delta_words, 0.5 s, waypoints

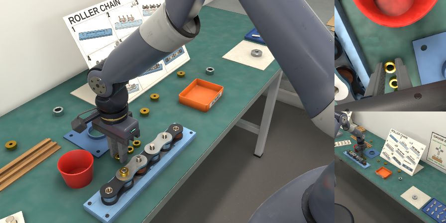R -121 575 577, 1 100 -1, -81 1 59, 20. Base. Camera 593, 0 61 80, 100 0 0

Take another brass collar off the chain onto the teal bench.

R down 6 tipaway 0 open 14
